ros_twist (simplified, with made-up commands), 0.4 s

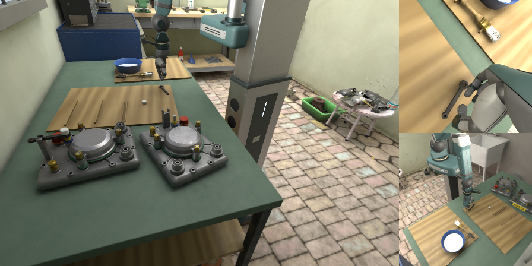R 144 367 859, -61 6 -79, 78 -15 -61, 9, tips 18 30 106, 18 64 108, 7 44 74. Base. Camera -734 718 1251, 68 -44 -59, -51 -86 6

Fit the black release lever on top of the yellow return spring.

twist: {linear: {x: -0.007, y: 0.005, z: 0.001}, angular: {x: -0.58, y: -0.06, z: -1.20}}
gripper: {position: 0.009}
thumb: {thumb_x: 0.000, thumb_y: 0.000, thumb_z: 0.000}
index: {index_x: 0.000, index_y: 0.000, index_z: 0.000}
middle: {middle_x: 0.000, middle_y: 0.000, middle_z: 0.000}
cmd_vel: {linear: {x: 0.000, y: 0.000}, angular: {z: 0.000}}
